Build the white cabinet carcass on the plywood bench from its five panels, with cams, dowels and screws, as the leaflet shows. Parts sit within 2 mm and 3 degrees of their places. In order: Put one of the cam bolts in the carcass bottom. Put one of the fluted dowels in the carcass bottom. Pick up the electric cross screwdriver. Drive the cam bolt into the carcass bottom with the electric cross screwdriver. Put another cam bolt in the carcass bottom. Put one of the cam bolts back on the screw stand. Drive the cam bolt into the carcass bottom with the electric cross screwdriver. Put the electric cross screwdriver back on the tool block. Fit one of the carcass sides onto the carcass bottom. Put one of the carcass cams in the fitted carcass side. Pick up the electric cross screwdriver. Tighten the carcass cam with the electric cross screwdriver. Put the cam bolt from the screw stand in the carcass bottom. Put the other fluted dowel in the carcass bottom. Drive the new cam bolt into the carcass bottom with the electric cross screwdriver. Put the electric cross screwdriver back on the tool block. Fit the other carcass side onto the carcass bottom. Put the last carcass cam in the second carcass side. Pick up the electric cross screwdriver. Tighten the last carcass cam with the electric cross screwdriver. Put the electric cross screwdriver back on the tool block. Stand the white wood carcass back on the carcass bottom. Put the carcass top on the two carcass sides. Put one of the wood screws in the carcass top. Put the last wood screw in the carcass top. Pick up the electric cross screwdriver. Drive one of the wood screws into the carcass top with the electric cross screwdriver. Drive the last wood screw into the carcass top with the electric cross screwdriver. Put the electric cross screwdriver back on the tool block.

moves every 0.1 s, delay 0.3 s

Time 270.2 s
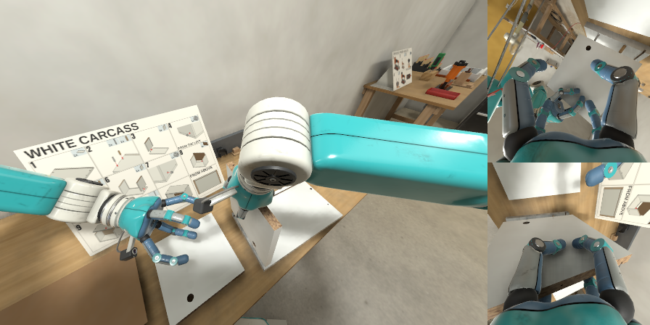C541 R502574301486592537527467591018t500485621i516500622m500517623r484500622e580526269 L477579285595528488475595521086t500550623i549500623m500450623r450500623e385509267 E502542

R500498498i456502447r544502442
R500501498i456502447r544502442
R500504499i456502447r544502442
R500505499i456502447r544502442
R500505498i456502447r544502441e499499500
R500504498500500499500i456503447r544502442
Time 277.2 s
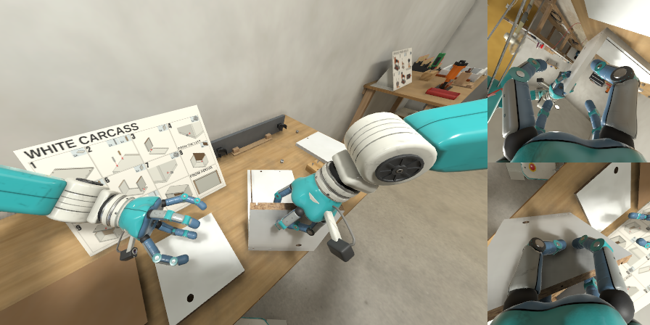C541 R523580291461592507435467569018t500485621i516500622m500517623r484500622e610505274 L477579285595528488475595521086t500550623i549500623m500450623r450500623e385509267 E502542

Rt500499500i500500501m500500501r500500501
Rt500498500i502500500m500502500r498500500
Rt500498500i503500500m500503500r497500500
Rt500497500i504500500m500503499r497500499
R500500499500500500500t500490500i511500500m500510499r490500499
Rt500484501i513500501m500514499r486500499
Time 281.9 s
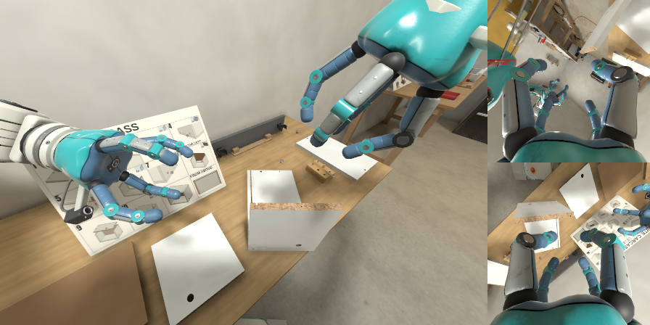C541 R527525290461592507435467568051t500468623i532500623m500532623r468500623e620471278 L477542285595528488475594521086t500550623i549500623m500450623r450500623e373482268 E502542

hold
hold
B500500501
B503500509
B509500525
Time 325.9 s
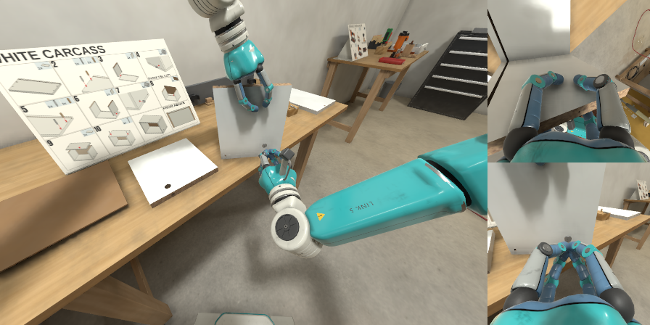C541 R517570332488500599570571508002t500492623i506500624m500508623r493500624e576520275 L511540344542591505554471579023t500519623i520500623m500483622r482500623e437465298 E502542

Lt500506500i506500500m500492500r493500500
Ri494500497r505500497
hold
hold
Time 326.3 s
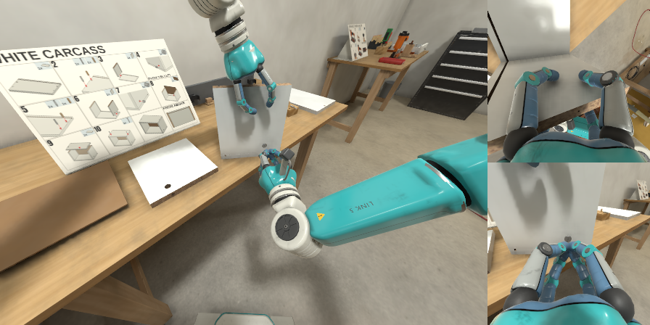C541 R517570332488500599570571508002t500492623i506500624m500508623r493500624e576520275 L511540344542591505555471579046t500531623i530500623m500471622r470500623e437465298 E502542

Rt500503498i494500496 L498493499
L496485499
L494475499
Ri494500497 L493468498e491478499
L492464498e490473497
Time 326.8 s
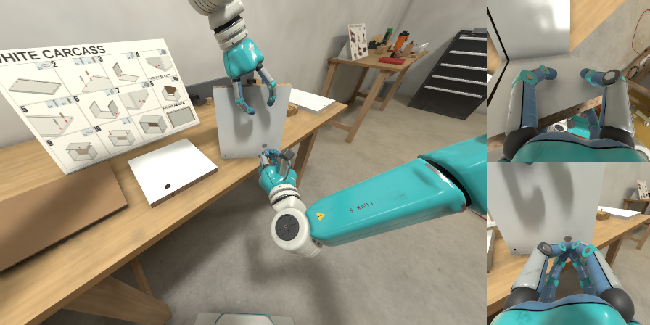C541 R517570332488500599570571508002t500492623i507500624m500508623r493500624e576520275 L510538344542591505555471579050t500532623i532500623m500468623r468500623e437464298 E502542

L492465498
L494472498
L496481499
L498491499
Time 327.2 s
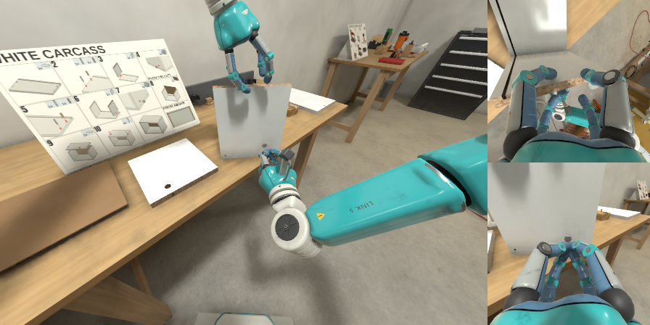C541 R517570332488500599570571508002t500492623i507500624m500508623r493500624e576520275 L507525344542591505555471578050t500532623i532500623m500468623r468500623e433455297 E502542

hold
hold
Rt500503498
R500498498
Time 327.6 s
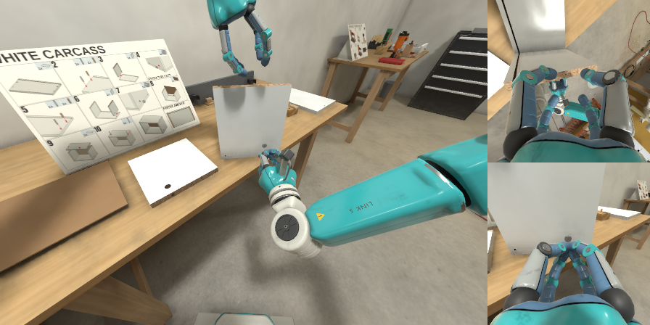C541 R517570332488500599570571508002t500492623i507500624m500508623r493500624e576520275 L506519344542591505555471578050t500532623i532500623m500468623r468500623e430450296 E502542

R501494496
R501489495
R500487494t500499500i499500500m500501500r501500500
R500488494t500500501m500499500
R500492496t500501500m500498500r501500500
R500496498
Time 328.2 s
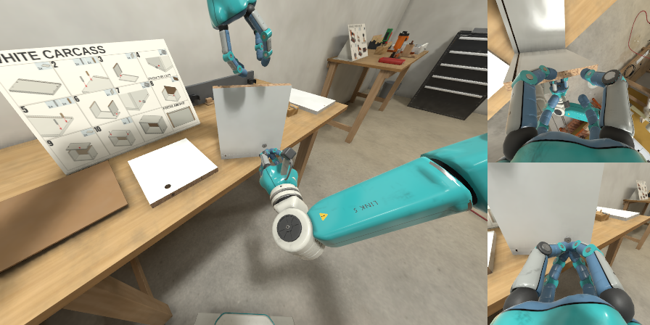C541 R517568331488500599570571508002t500492622i507500624m500508623r493500624e578519276 L506519344542591505555471578050t500532623i532500623m500468623r468500623e430450296 E502542

Rt500503499m500497499
Rm500497499
Ri499500499r500500499
Rm500497499
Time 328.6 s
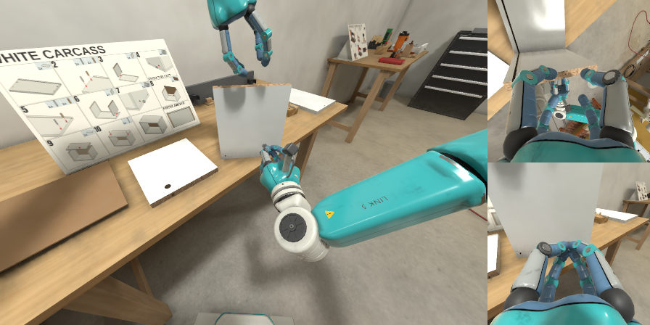C541 R517565329488500599570571508004t500491623i508500625m500509624r492500624e579518277 L506519344542591505555471578050t500532623i532500623m500468623r468500623e430450296 E502542

Rt500500498i496500497m500497497r504500497
R499498498t500502497i493500496m500495496r506500496
Rt500502498r506500497
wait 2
R500493499
R500486499
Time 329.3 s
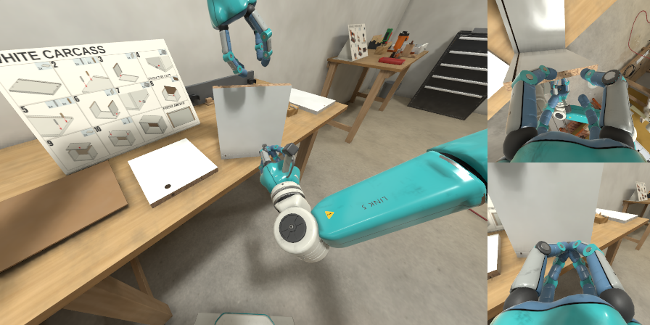C541 R517565329488500599570571508003t500492622i507500623m500508623r493500623e579518277 L506519344542591505555471578050t500532623i532500623m500468623r468500623e430450296 E502542

R500478500
R500473500
R500476499
R500482499
R500490499
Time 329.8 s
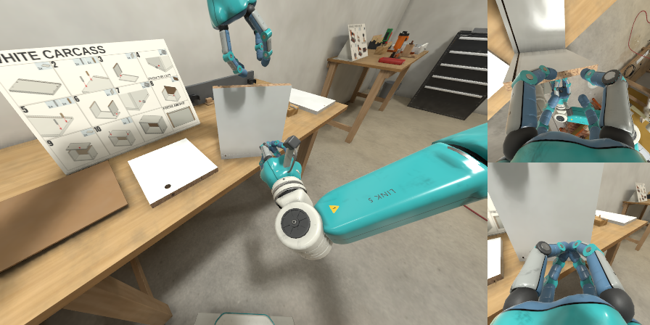C541 R517560329488500599570571508003t500492622i507500623m500508623r493500623e581515279 L506519344542591505555471578050t500532623i532500623m500468623r468500623e430450296 E502542

hold
hold
hold
Rt500503499 B500500503
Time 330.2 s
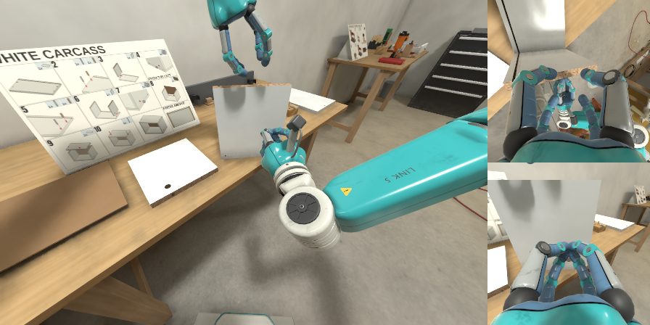C541 R517553329488501599570571508003t500492622i507500623m500508623r493500623e583511281 L506519344542591505555471578050t500532623i532500623m500468623r468500623e430450296 E502542

B499500508
B498500515
B498500522
R499498499 L499497498 B497501528
R499498500 B496502533
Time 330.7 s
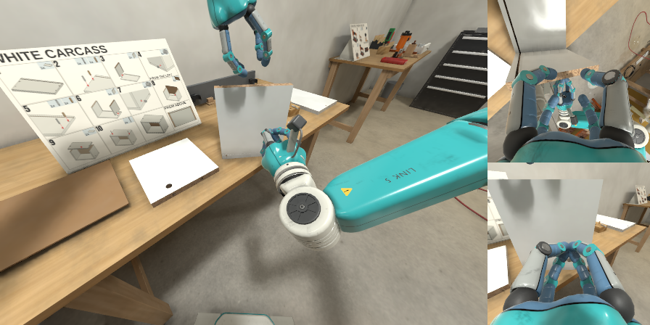C541 R517553329488501599570571508003t500492622i507500623m500508623r493500623e584511280 L506519344542591504555471578050t500532623i532500623m500468623r468500623e430450296 E502542

L499499499 B496503538
B496504543
L499499500 B495506548
R499499500 B494507554
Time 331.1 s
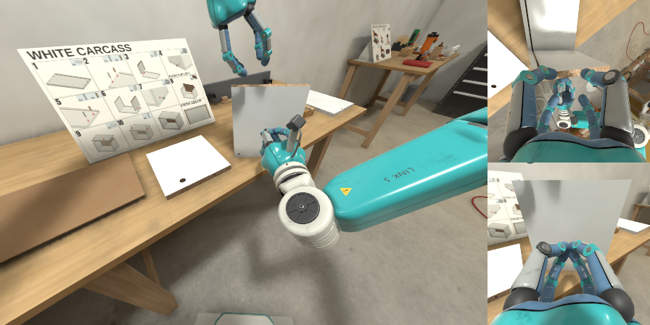C541 R517552329488500599570571508002t500492622i507500623m500508623r493500623e584511280 L506519344542591505555471578050t500532623i532500623m500468623r468500623e431449297 E502542

B493509562
B493511567
L499499499 B492512572
R500499500500499500500 B491515575
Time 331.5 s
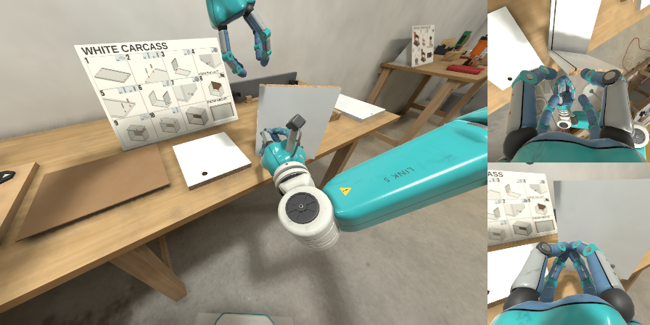C541 R517552329488500599570571508002t500492622i507500623m500508623r493500623e584511280 L505519344542591505555471578050t500532623i532500623m500468623r468500623e431450298 E502542

R500499500 B490517580
B490519585
L499499500 B489522589
R499499500 B488524592
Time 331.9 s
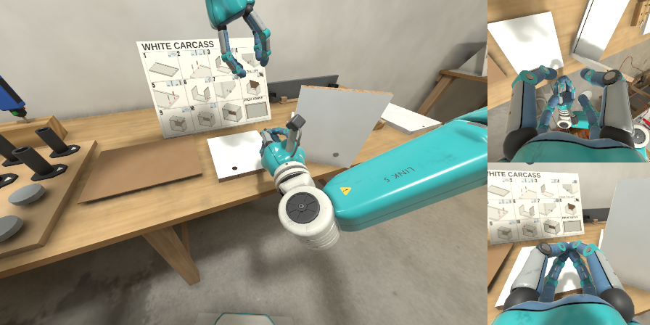C541 R517553329487500599570571509002t500492622i507500623m500508623r493500623e585511279 L505519344542591505555471578050t500532623i532500623m500468623r468500623e432450298 E502542

B488527596
B488530599
R499499500 L499499500 B488533600
B488536598
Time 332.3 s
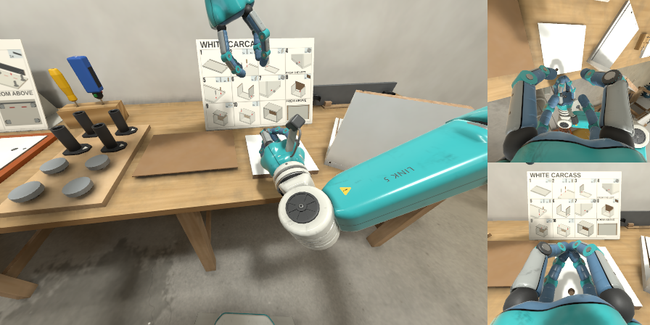C541 R517552329487500599570571509002t500492622i507500623m500508623r493500623e585511279 L505519344542591505555471578050t500532623i532500623m500468623r468500623e432450299 E502542

B488539596
B488542601
B489545607
Rm500496498 L498499500 B492547608
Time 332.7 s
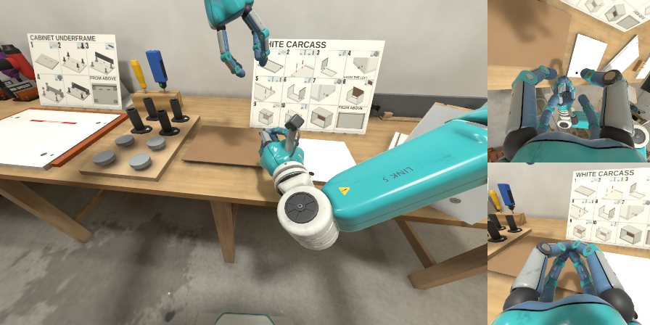C541 R516553329487500599570571509002t500492622i507500623m500508623r493500623e585511279 L505519344542591505555471578050t500532623i532500623m500468623r468500623e431450298 E502542

B494549609
R500499500 B496552606
B498555598
B501558579
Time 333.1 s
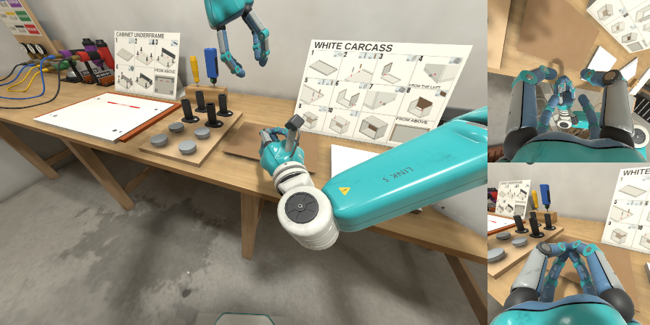C541 R516553329487500599570571509003t500492622i507500623m500508623r493500623e585511279 L505519344542591505555471578050t500532623i532500623m500468623r468500623e432450299 E502542

B501561558
R502499499 L503499499 B500564544
L505498497 B498566553
B497566570
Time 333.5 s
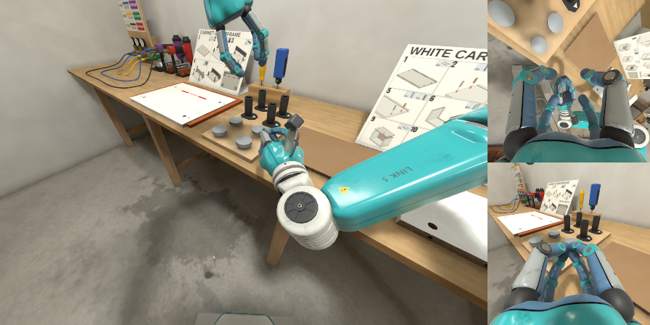C541 R516552329487500599570571509003t500492622i507500623m500508623r493500623e585511279 L504519344542591505555471578050t500532623i532500623m500468623r468500623e431450298 E502542

B498568566
B500570546
B500572527
Rt500503499 B499575517
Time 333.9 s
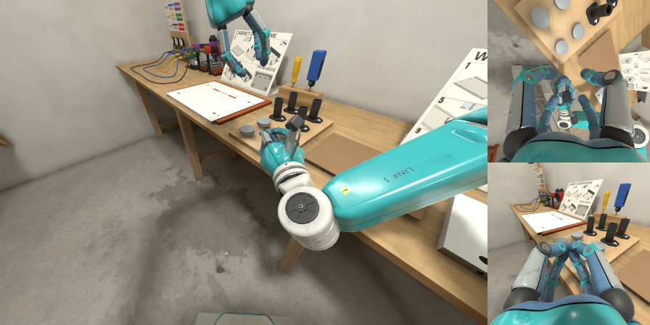C541 R516552329487500599570571509003t500492622i507500623m500508623r493500623e585511278 L505518344542591505555471578050t500532623i532500623m500468623r468500623e433450299 E502542

R501498498 B498576523
B497575534
B498576533
B500578515
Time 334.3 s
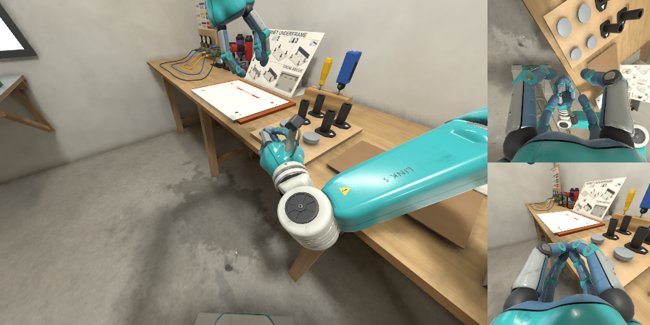C541 R516553329487501599570571509002t500492623i507500623m500508623r493500623e583511281 L505519344542591504555471578050t500532623i532500623m500468623r468500623e429450296 E502542

R501500500500501500500 B500579494
L503498498 B500580485
hold
Ri495500498
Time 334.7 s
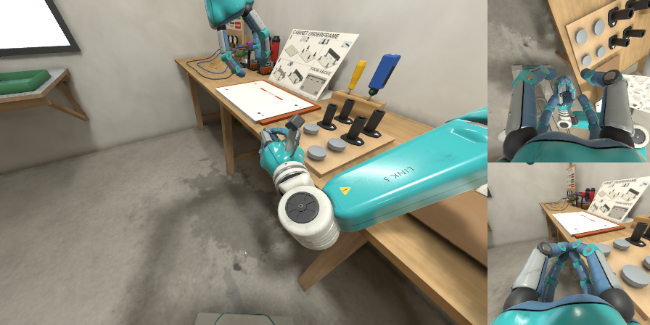C542 R517553329487501599570571509002t500492623i507500623m500508623r493500623e583511280 L505519344542591505555471579050t500532623i532500623m500468623r468500623e430449295 E502542

hold
hold
Ri495500497
hold
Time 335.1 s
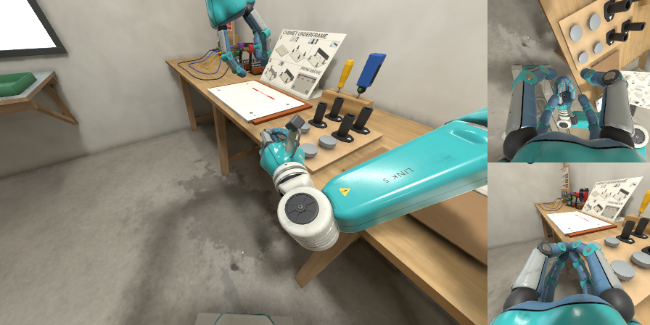C541 R517553329488500599570571508002t500492623i507500623m500508623r493500623e584511279 L505519344542591505555471578050t500532623i532500623m500468623r468500623e432450298 E502542

Re499497502 L502497496
hold
hold
R499499500 L499499500 B500500500
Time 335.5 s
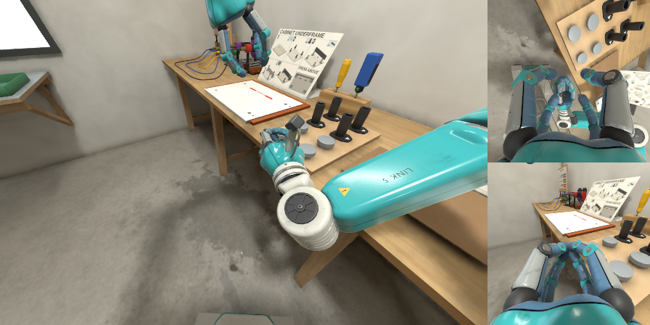C541 R517553329488501599570571508002t500492623i507500623m500508623r493500623e582511282 L505519344542591504555471578050t500532623i532500623m500468623r468500623e428450295 E502542

L501499500 B503502478
B514501484
B525500502
B535499489
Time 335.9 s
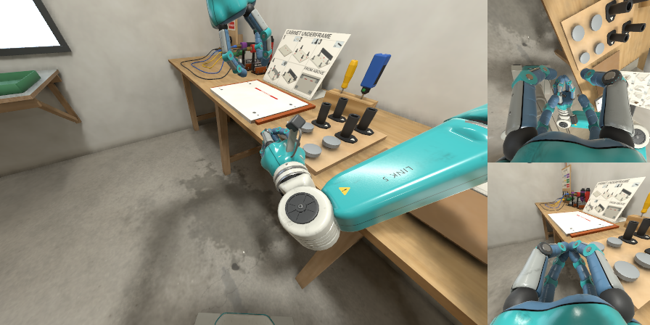C541 R517553329488500599570571508002t500492623i507500623m500508623r493500623e582511284 L505519344542591505554471579050t500532623i532500623m500468623r468500623e428449294 E502542

B544498491
B552498494
B558498497
B562498499
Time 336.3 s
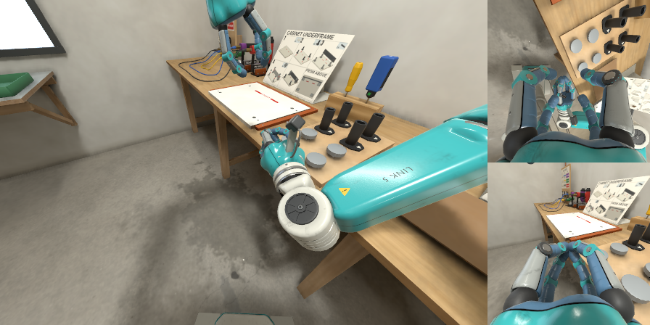C541 R517553329488500599570571508002t500492623i507500623m500508623r493500623e583511279 L505519344542591505555471578050t500532623i532500623m500468623r468500623e430450293 E502542

B563498502
Rr506500498 B561498504
B556498505
Rr506500497 B548498506
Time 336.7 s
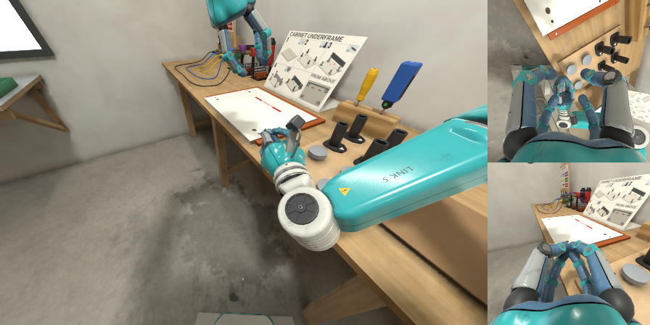C541 R517553329488501599570571508002t500492623i507500623m500508623r493500623e583511277 L505519344542591505555471578050t500532623i532500623m500468623r468500623e430449292 E502542

B540499506
B528499505
B515499502
Rr505500497
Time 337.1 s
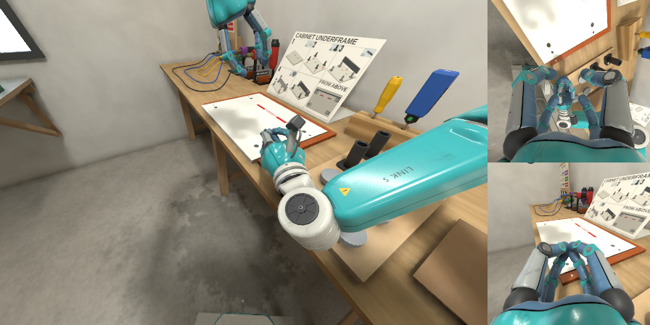C542 R517553329488500599570571508003t500492623i507500623m500508623r493500624e583511278 L506519344542591504555471578050t500532623i532500623m500468623r468500623e430449293 E502542

hold
hold
hold
hold
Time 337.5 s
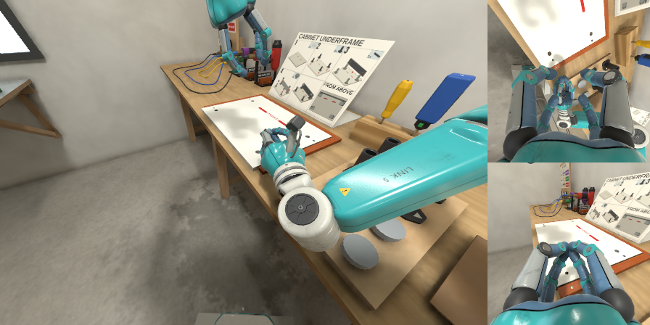C541 R517552329488500599570571508002t500492623i507500623m500508623r493500623e583511281 L505518344542591505555471578050t500532623i532500623m500468623r468500623e430449296 E502542

hold
R508494500496500504500t500502499 B500500500
R517491502492501508500t500493501i506500501m500506501r494500501
R530486505486502514500t500475502i526500502m500526502r474500502
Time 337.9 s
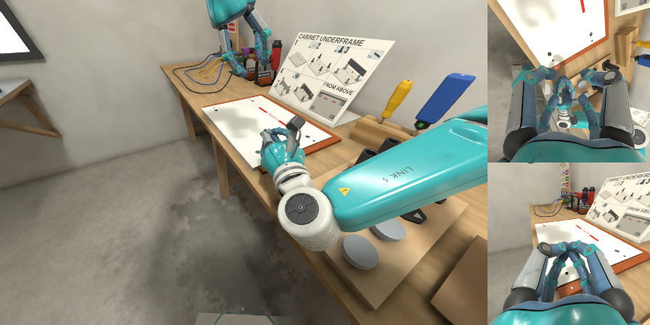C541 R517553329488500599570571508002t500492623i507500623m500508623r493500623e583511281 L505519344542591505555471578050t500532623i532500623m500468623r468500623e430450296 E502542

R539480506481503519500t500468501i539500501m500538501r462500501
R544476507479505521500t500470499i534500499m500533499r466500499
R546476507478507522500m500521498
R546476507478509521500m500509499
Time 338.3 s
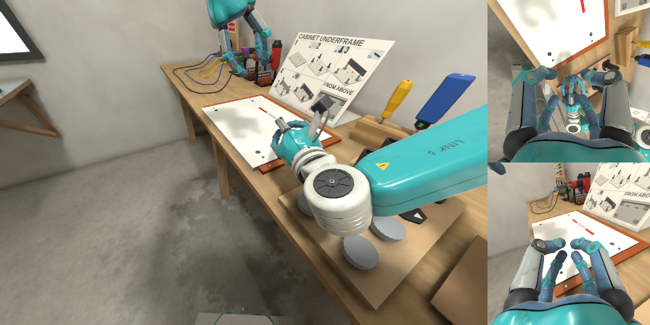C541 R526549331489515598558581494029t500478625i519500625m500520624r481500625e592506282 L506519344542591505555471578050t500532623i532500623m500468623r468500623e430450296 E502542

R546476508478510521500
R546476508478512520500i501500500m500501500r499500500
R546475507477514519500
R546475507477516518500i499500500m500499500r501500500
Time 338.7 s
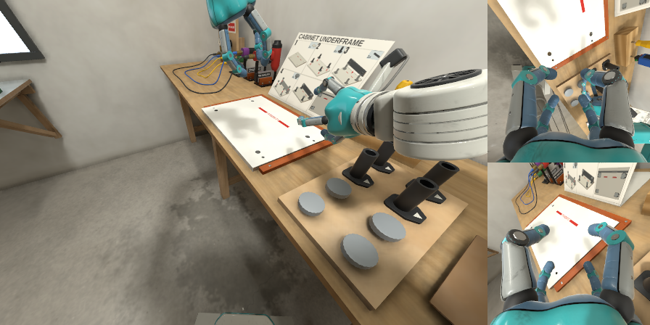C541 R546540334490544589528588460078t500455623i546500623m500546623r454500623e616491277 L505519344542591505555471578050t500532623i532500623m500468623r468500623e430450296 E502542

R546476507478517517500
R546476508478519515500
R546475508478520514500
R545475508478521512500
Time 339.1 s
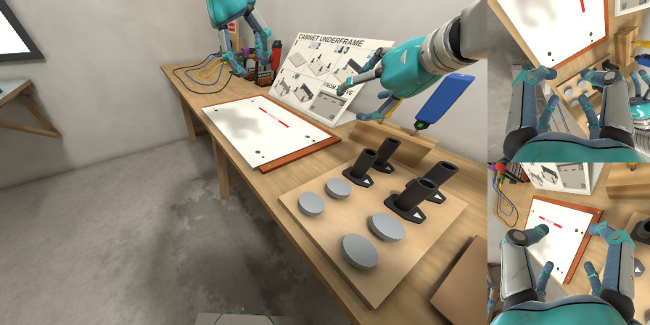C541 R566530338492569572493572431079t500454623i546500623m500546623r454500623e630473268 L506519344542591505555471578050t500532623i532500623m500468623r468500623e430450296 E502542

R545475507478523511500
R545476507478524509500
R545477507479524507500e492488508
R545480508479523506500
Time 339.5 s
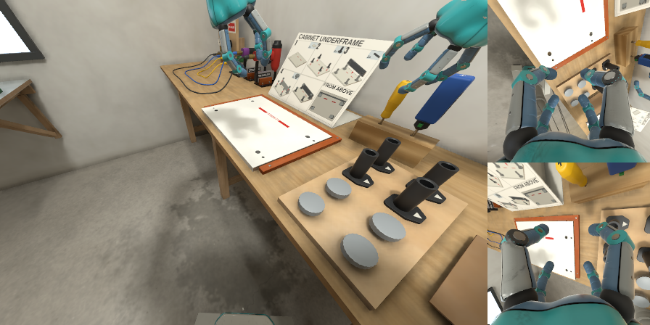C541 R587521341496588548458542420078t500454623i546500623m500546623r454500623e635459262 L506519344542591505555471578050t500532623i532500623m500468623r468500623e430450296 E502542

R546483509480523504500
R542491508482521502500
R536499507486518500500
R524505504491512499500
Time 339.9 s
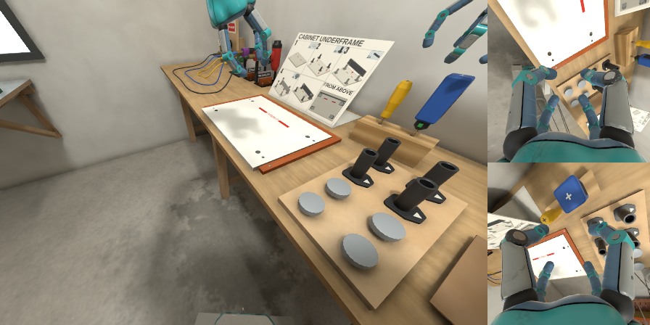C541 R606512345498598519428512431078t500454623i546500623m500546623r454500623e632454265 L506519344542591505555471578050t500532623i532500623m500468623r468500623e430449296 E502542

R513508501495506499500
R506506500
hold
hold
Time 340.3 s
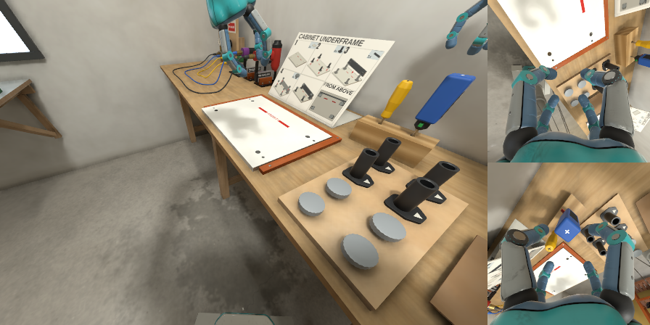C541 R619512347499600500414500448078t500454623i546500623m500546623r454500623e623457274 L505519344542591505555471578050t500532623i532500623m500468623r468500623e430449296 E502542

hold
R501504499501498500500
R502511499501496500500
R502517499500495500500
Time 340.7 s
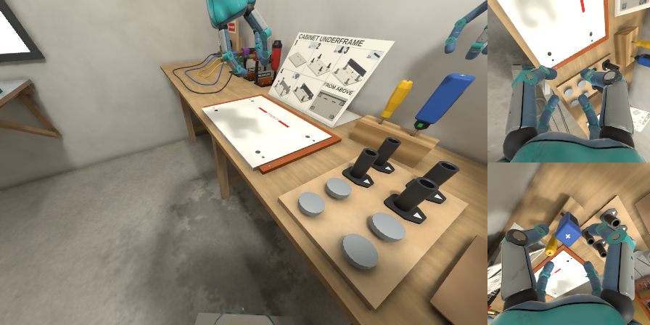C541 R620514348500600500414500449078t500454623i546500623m500546623r454500623e622458275 L505519344542591505555471578050t500532623i532500623m500468623r468500623e430449296 E502542

R501520500500495500500
R500517500
R500512499
hold
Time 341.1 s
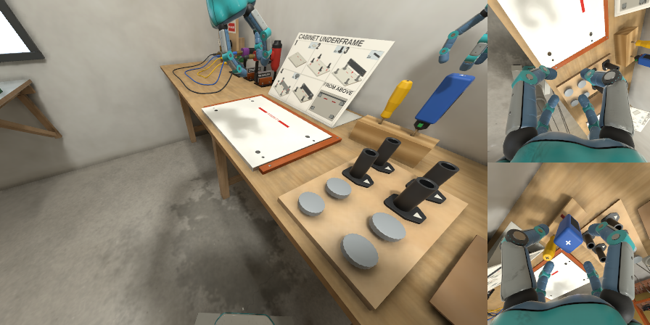C541 R621520348500600500417500444078t500454623i546500623m500546623r454500623e623460275 L505519344542591505555471578050t500532623i532500623m500468623r468500623e430449296 E502542

hold
R500498499
hold
hold
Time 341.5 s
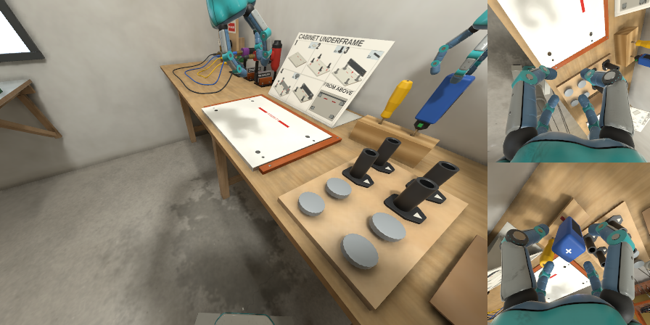C541 R621525348500600500418500443078t500454623i546500623m500546623r454500623e623464275 L506519344542591505555471578050t500532623i532500623m500468623r468500623e430449296 E502542

hold
R500504499t500505500i495500500m500495500r505500500
R500510499e499502501 Le500500500
R500516499t500505500i495500500m500495500r505500500
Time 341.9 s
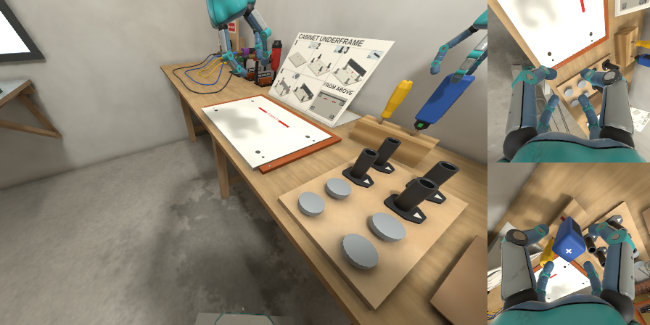C541 R621525348500600500418500443078t500454623i546500623m500546623r454500623e623463275 L506519344542591505555471578050t500532623i532500623m500468623r468500623e430449296 E502542

R500518499t500505500i495500500m500495500r505500500
R500517499t500505500i492500499m500492499r508500499
R500512499t500518496i475500493m500475493r525500493
R500506499t500506499i492500498m500491498r508500498
